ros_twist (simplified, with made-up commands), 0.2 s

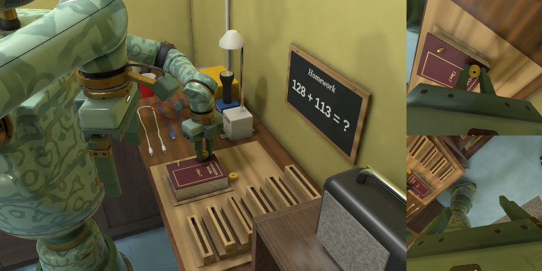R 322 -257 397, 0 0 -100, 0 -100 0, 110. L 390 182 80, 0 -1 -100, 75 67 0, 23. Base. Camera 496 -683 738, -10 82 -56, 99 9 -5

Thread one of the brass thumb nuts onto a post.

right_twist: {linear: {x: 0.000, y: 0.000, z: 0.000}, angular: {x: 0.00, y: 0.00, z: 0.00}}
right_gripper: {position: 0.110}
left_twist: {linear: {x: 0.002, y: 0.000, z: -0.028}, angular: {x: 0.00, y: 0.00, z: -0.09}}
left_gripper: {position: 0.018}
cmd_vel: {linear: {x: 0.000, y: 0.000}, angular: {z: 0.00}}
